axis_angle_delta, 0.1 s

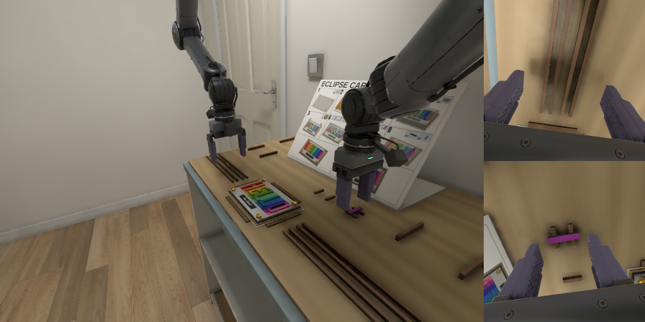R 127 -207 49, 0 0 -100, -98 17 0, 56. L 44 187 72, 0 0 -100, 99 -17 0, 94. Base. Camera -324 -443 348, 51 77 -38, 81 -58 -8

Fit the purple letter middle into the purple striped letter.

right position: 0.1 0.0 -1.1; rotation: -0.84 -0.53 0.11 0.4; gripper: 4.8
left position: 0.0 0.0 0.0
base: 0.0 0.0 0.0
